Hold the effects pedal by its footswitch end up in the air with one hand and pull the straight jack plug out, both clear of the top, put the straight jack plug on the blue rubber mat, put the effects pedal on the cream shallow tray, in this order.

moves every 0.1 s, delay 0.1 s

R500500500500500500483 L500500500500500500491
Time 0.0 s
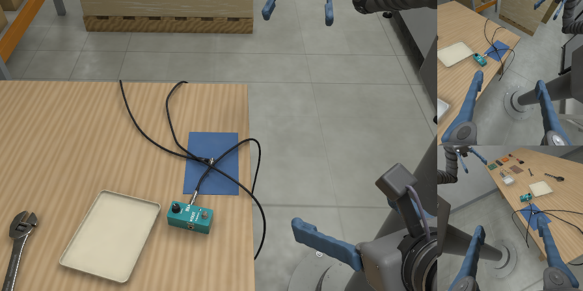C548 R541616446477555420407511534124e608641522 L541616323483563575594488531124e606631245

R497502496 L497503503499498500500
R491506490501500499467 L492508507499495499482
R482511479503500498500 L484517514497491499500
R473517469504501496460 L475526520496486498477
R466521461505501496460e456500485 L469533525494482498500
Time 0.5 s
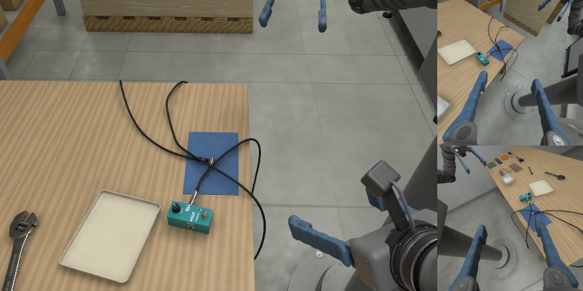C548 R536620439478558421407512534089e601640521 L536621327477566571591488541097e605631245

R462524456505502495469e450502478 L465536528494479498490e480502505
R461525454506502496500e448503473 L465537530494478498500e473503508
R460525453506502495482 L465537530494478498492e466506512
R460525453506502496500 L466537530494478498500e460509518
R460525453505502496482 L467537531494478499491e455514525
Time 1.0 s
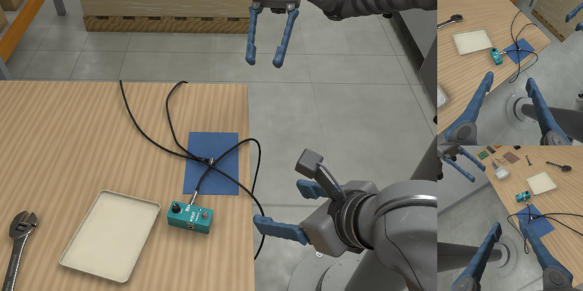C548 R519631419482566427408516537041e579641509 L521638340460574554573489568079e592632249

R460525453505502496500 L468537531494477499500e453518532
R460525453505502495500 L469537531494477498500e451516537
R464524457505502496500 L472534528494479498500e454506532
R470521464505501497500 L477530524495483499500e457484519
R476519471504501498500 L481526521495486499500e459460506
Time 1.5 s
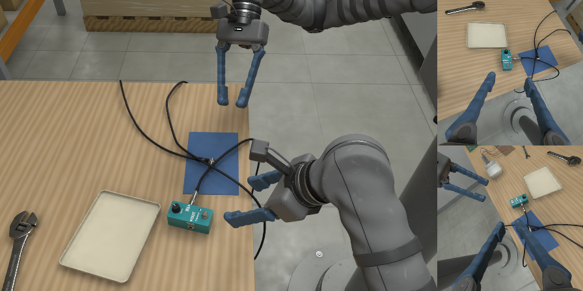C548 R503641399486573433410520540025e561640492 L508653353449580532547495588070e571636262

R479519474503501498500 L483526517496488499500e458443502
R482524475503502498500 L484530513497488499500e458437505
R485528476503501498500 L484534510497488498500e460438511
R489529480 L486532506497490498500e467448515
R493525486502501499500 L489527503498492499500e475462515
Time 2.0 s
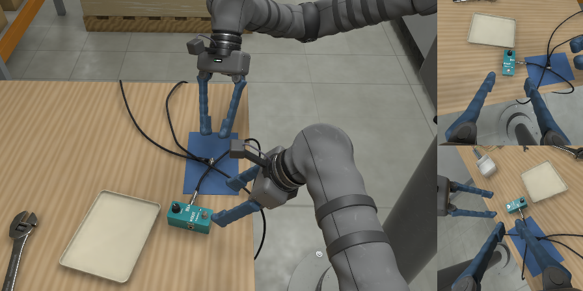C548 R495652388489577437411521541025e556641482 L500667359446582518530499595070e552611266

R497517492 L494517500e486478510
L497509499
R500503498
L500501500500500499500
hold
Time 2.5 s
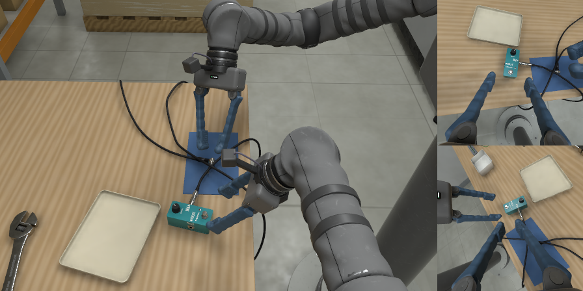C548 R495656386488577438412521542025e556642479 L499671359446583515527500596070e549606268

hold
L496506501e497499503
L492513502e495499506
L487522504e492499510
L484526505e491501512
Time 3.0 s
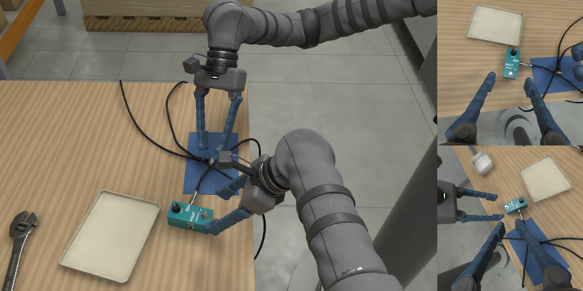C548 R495656386488577438412521542025e556642479 L496675360446583515526500596070e548605270

L485525505e491502513
L487521504e493503511
L490517504
L492514502
L495509501
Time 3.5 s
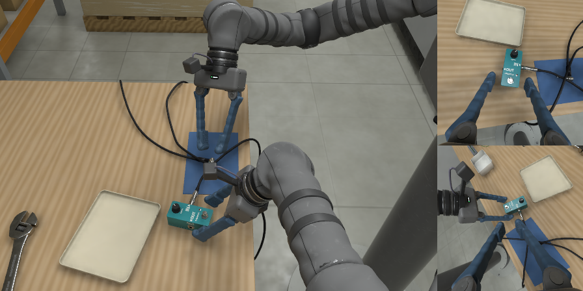C548 R495656386488577438412521542025e556642479 L491685361446583515526500596070e545607274

L497503501
hold
L500500500499500500460
L500500500499500500460
L500500500500500500460
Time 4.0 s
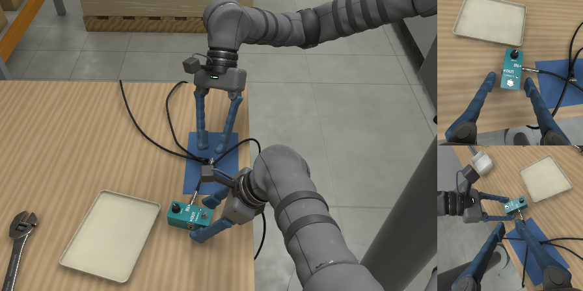C548 R495656386488577438412521542025e556642479 L490686362446583514526500596070e544608275

hold
L500500500500500500474
hold
hold
hold
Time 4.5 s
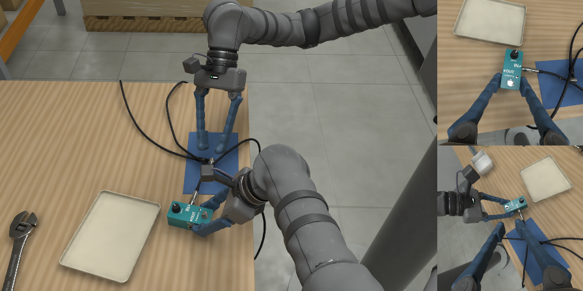C548 R495656386488577438412521542025e556642479 L490686362446583514526500596041e544608275

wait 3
L500493500
L501485500500501500500
L502472500500503500500
L506465501500506500500e503477490
L510463501501509500500e507476486
L513466501501511500500
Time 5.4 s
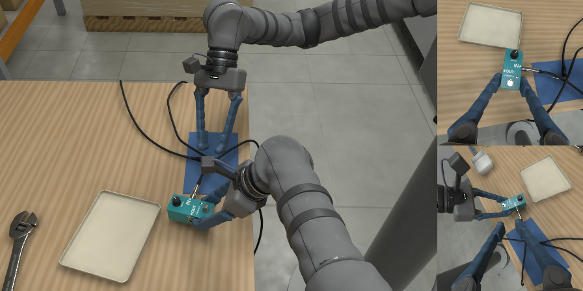C548 R495656386488577438412521542025e556642479 L491676362447583517531501595041e545601271

L512474501501511500500
L509482501500508500500
L505491501500505500500
L502496500
hold
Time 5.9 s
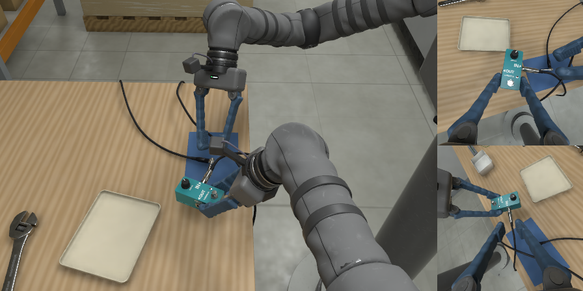C548 R495656386488577438412521542025e556642479 L495667362450583523543501590041e548596267

L500499500501500501500
hold
hold
L500499500501500500500
hold
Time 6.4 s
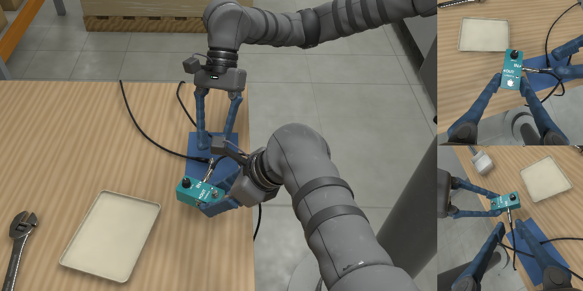C548 R495656386488577438412521542025e556642479 L495667362449583524543500590041e548597267

hold
hold
hold
hold
hold
